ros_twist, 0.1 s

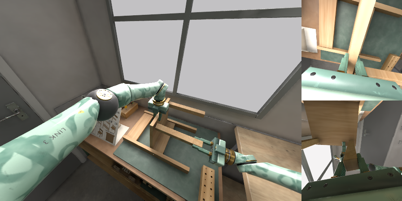R 415 -205 262, 41 91 2, -88 40 -27, 32. L 561 -11 275, 0 1 -100, -41 -91 0, 20. Base. Head 3 36. Camera 120 5 735, 80 5 -59, 6 -100 0

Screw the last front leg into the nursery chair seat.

right_twist: {linear: {x: -0.006, y: -0.002, z: 0.004}, angular: {x: 0.92, y: 1.96, z: -0.02}}
right_gripper: {position: 0.000}
left_twist: {linear: {x: 0.000, y: 0.000, z: 0.000}, angular: {x: 0.00, y: 0.00, z: 0.00}}
left_gripper: {position: 0.000}
cmd_vel: {linear: {x: 0.000, y: 0.000}, angular: {z: 0.00}}
head: {pan: 0.00, tilt: 0.00}
